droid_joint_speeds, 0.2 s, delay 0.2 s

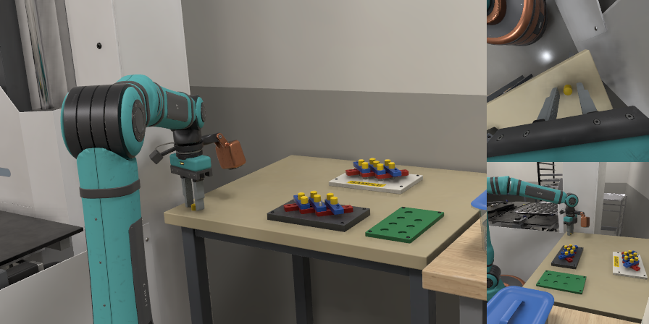R joints -40 -1 105 0 76 43, 508 372 16, -1 -1 -100, 5 100 -1, 34. Camera -495 -1001 549, 63 74 -25, 74 -66 -8

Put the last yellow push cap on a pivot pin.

[0.00, 0.00, 0.00, 0.00, 0.00, 0.00, 1.00]
